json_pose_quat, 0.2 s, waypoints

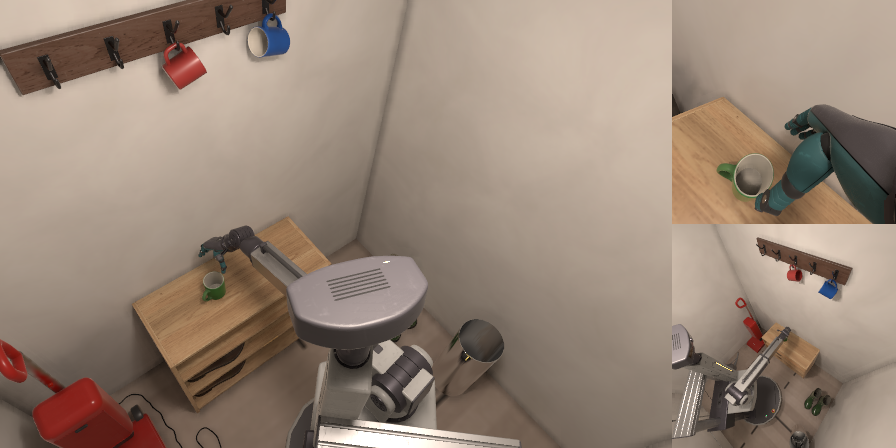R 488 660 815, -22 11 -97, 52 86 -2, 93, tips 15 -10 122, 21 103 119, 4 105 123, -13 106 119, -28 102 98. Camera -368 244 2267, 61 -1 -79, 10 -99 9
{"arm": {"position": [0.488, 0.660, 0.815], "rotation": [0.123, -0.267, -0.955, -0.025], "gripper": 0.093, "thumb": [0.015, -0.010, 0.122], "index": [0.021, 0.103, 0.119], "middle": [0.004, 0.105, 0.123], "ring": [-0.013, 0.106, 0.119], "little": [-0.028, 0.102, 0.098]}}

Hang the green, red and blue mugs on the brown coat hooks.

{"arm": {"position": [0.493, 0.656, 0.813], "rotation": [0.199, -0.259, -0.944, -0.043], "ring": [-0.013, 0.105, 0.119]}}
